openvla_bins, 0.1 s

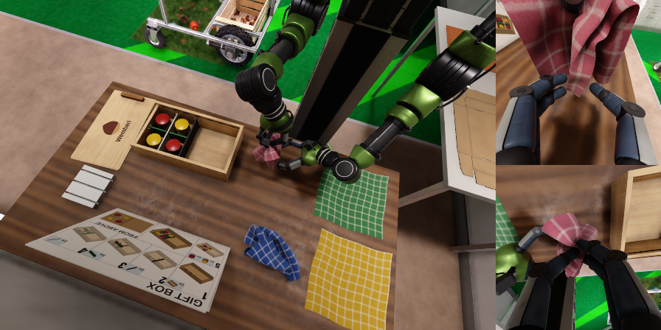R 70 -72 713, -7 41 91, -94 -33 8, 0, tips 0 -7 146, 12 5 147, -12 6 148. L 107 -36 804, -93 3 37, 14 -90 42, 34, tips 0 26 146, 12 -25 146, -12 -25 147. Base. Camera 813, 7 -41 -91

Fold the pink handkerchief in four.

128 128 128 128 128 128 0 128 128 128 128 128 128 128 128 128 126 128 128 128 128 128 69 128 128 128 128 128 128 128 128 128 128 128 128
